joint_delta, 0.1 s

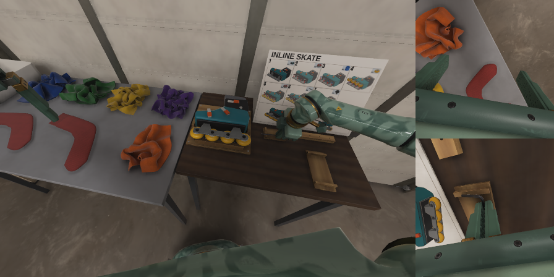R joints 62 67 -69 105 -142 83 125, 497 -374 827, 25 -3 -97, -91 32 -25, 3. L joints 146 66 -116 118 155 -121 117, 398 320 1108, 0 0 -100, -45 89 0, 110. Torso joints 288. Base. Camera 159 -12 1315, 60 -10 -80, -16 -99 0

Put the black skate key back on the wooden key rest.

R500498498498498502499497 L500499500499500500500500 B500500500
